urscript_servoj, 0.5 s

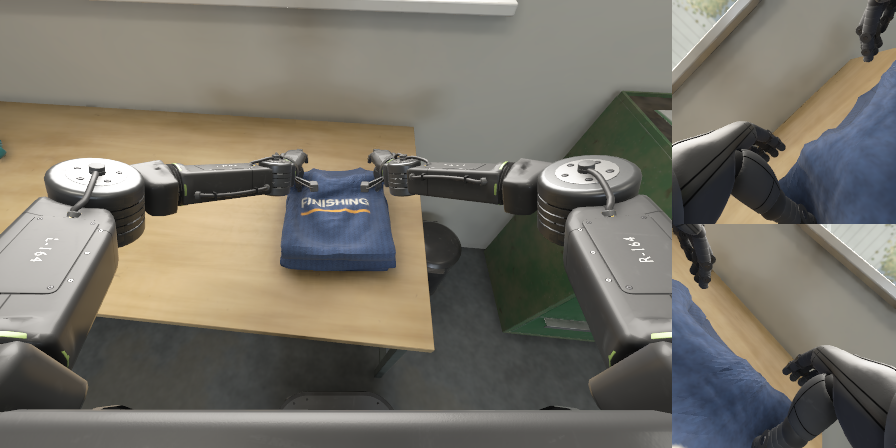R joints 78 24 -113 70 16 -33 94, 690 -106 873, 32 5 -95, 93 15 32, 74, tips 13 -3 104, 17 83 106, 3 83 105, -10 84 102, -23 83 88. L joints 77 22 -111 69 17 -36 93, 691 95 872, 32 -4 -95, -94 13 -32, 75, tips 13 4 105, 17 -83 105, 3 -83 105, -11 -84 102, -23 -83 88. Torso joints 768. Base. Head 0 54. Camera 128 0 1427, 58 0 -82, 0 -100 0
servoj([1.3619, 0.4213, -1.9712, 1.2196, 0.2832, -0.5797, 1.6334]) # right
rq_move(21) # right
set_thumb([0.013, -0.003, 0.104]) # right
set_index([0.017, 0.083, 0.106]) # right
set_middle([0.003, 0.083, 0.105]) # right
set_ring([-0.010, 0.084, 0.102]) # right
set_little([-0.023, 0.083, 0.088]) # right
servoj([1.3392, 0.3915, -1.9364, 1.1981, 0.2965, -0.6214, 1.6179]) # left
rq_move(18) # left
set_thumb([0.013, 0.004, 0.105]) # left
set_index([0.017, -0.083, 0.105]) # left
set_middle([0.003, -0.083, 0.105]) # left
set_ring([-0.011, -0.084, 0.102]) # left
set_little([-0.023, -0.083, 0.088]) # left
set_torso([0.768])
set_base([0.000, 0.000, 0.0000])
set_head([0.0011, 0.9501])

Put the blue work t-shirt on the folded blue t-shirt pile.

servoj([1.3714, 0.4111, -1.9811, 1.2034, 0.3162, -0.5719, 1.6127]) # right
rq_move(22) # right
set_thumb([0.012, -0.003, 0.105]) # right
set_index([0.017, 0.084, 0.105]) # right
set_middle([0.003, 0.084, 0.105]) # right
set_ring([-0.010, 0.083, 0.102]) # right
set_little([-0.023, 0.084, 0.088]) # right
servoj([1.3433, 0.3853, -1.9401, 1.1814, 0.3180, -0.6084, 1.6027]) # left
rq_move(20) # left
set_thumb([0.012, 0.004, 0.105]) # left
set_index([0.017, -0.084, 0.105]) # left
set_middle([0.003, -0.083, 0.106]) # left
set_little([-0.024, -0.083, 0.088]) # left
